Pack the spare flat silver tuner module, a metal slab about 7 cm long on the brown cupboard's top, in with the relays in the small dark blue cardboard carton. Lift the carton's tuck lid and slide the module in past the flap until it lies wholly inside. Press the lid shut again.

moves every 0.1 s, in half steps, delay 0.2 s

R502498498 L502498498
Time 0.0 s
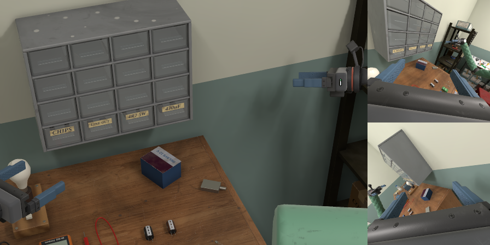C537 R565725592404515524528540587110e676798504 L418715489558514580581497442110e379803364

hold
R502496498 L504496500
L506496506
L511498511500502500500
L515500515
L517500519500504500500
L522500525500504500500e494488523
L526500530500504498500e492486527
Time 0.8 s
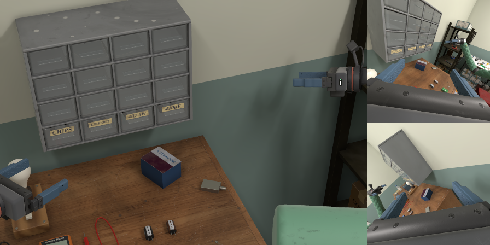C537 R565724592404515524528540587110e676798504 L420715491559514580581496441110e378802366

L532502532498504498500e490484529
L535502536498506500500e490484535
L539504539498506500500e491480537
L541506541498506500500e491480539
L545508543498506500500e491480541
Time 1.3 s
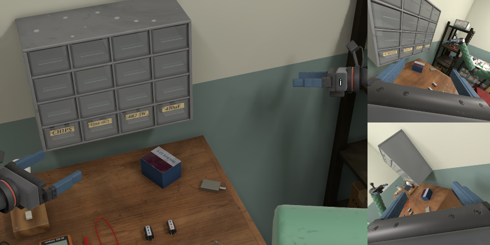C537 R565724592404515524528540587110e676798504 L427716499562514577578495438110e376799372

L547510545498506500500e491476543
L549512547498506500500e491474543
L549514547496506500500e491472543
L551516547496506502500e491470545
L553520546496506502500e491468545
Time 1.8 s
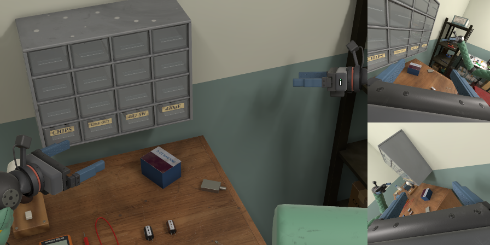C537 R565724593404515524528540587110e676798504 L437719510566516574575494434110e373792381

L554526548494504502500e491466545
L551526547494504502500e491464543
L549528543496504504500e491462541
L549534541494504506500e491460539
L545538541494502506500e493458541
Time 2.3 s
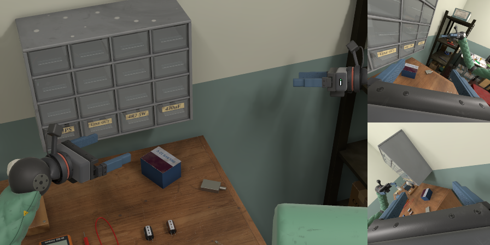C537 R565724593404515524528540587110e676798504 L452725524569520569572492431110e370783390

L541540539494502506500e493456537
L537544536494502506500e492458533
L532544532494500506500e494454532
L526548530494500506500e494456528
L520548529495498508500e494454526
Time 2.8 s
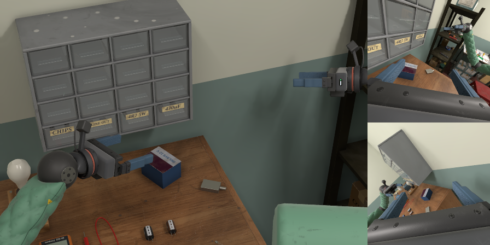C537 R565724593404515524528540587110e676798504 L463736535570527566570492429110e367771398

L516550525495498508500e496456524
L512548521495498508500e495460520
L503550520495498508500e498456522
L497548518495496508500e497462518
L495548514495496508500e497460516
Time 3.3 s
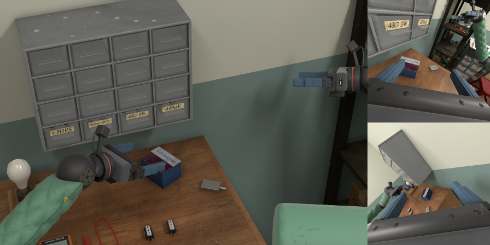C537 R566724593404515524528540587110e676798504 L469749543567535565571494430110e365758403

L493546513495496508500e497460514
L487542511497496508500e499462514
L485540509497496508500e499470510
L482540505496496506500e501470512
L482534503496496506500e501474510
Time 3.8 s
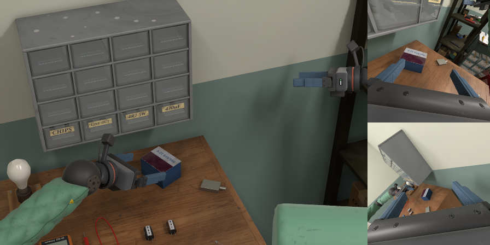C537 R566724593404515524528540587110e676798504 L467762547562542566574496433110e364747405

L480532503496496506500e501474510
L480528503498498506500e501480508
L480524501498498504500e501480508
L482520499498496504500e500484506
L484516499498496504500e503486510
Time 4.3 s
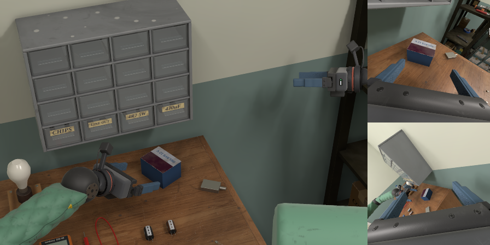C537 R566724593404515524528541587110e676798504 L462771549558547566576498435110e363739405

L488512499e503490510
L492510499
L494506498500498502500
L496500498
L500498498500500502500
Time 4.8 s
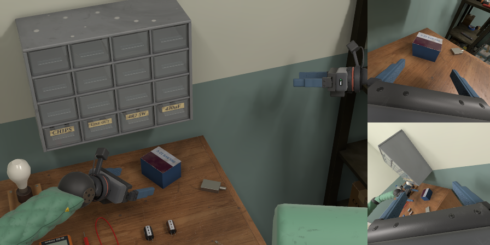C537 R566724592404515524528540587110e676798504 L458776550555549567577499437110e363735405

hold
L502496498
hold
hold
hold
L502494496
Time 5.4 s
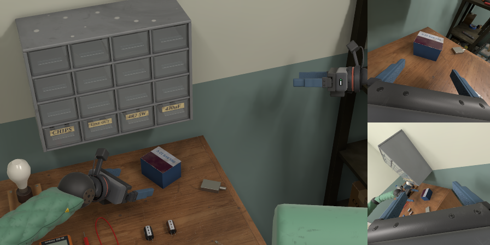C537 R565724593404515524528540587110e676798504 L458777550555550567578500437110e363735405

hold
hold
hold
R485508489500502496460 L507506510502500498500
R468518478501504492460 L514516525
R447534466501506484460 L523528544504498496500
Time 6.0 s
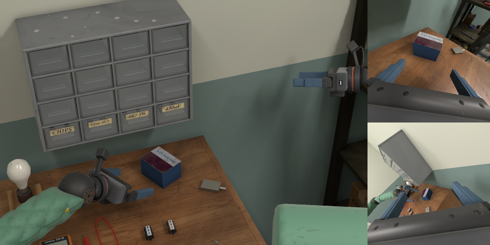C537 R565725592404515524528540587110e676798504 L458776550555550567578500437110e363735405

R433544457501510480460 L528534556506498496500
R422550449500512476460 L532532554e525522566
R418554446502510476460e479498516 L533520548504498498500e527514566
R422550447502510476464e467502520 L533510542e526508560
R420552447500510476500e458506527 L533510540
